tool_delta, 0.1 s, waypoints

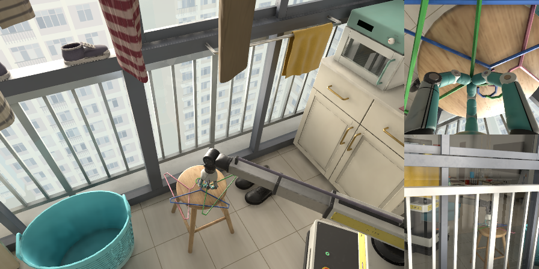R 25 1302 861, -8 100 -4, -81 -4 58, 3, tips 0 -11 132, 8 5 132, -8 4 132. Camera 1768, 0 72 70, 100 0 0

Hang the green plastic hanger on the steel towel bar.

R503502458499500499498t500511491i484491485m516491485
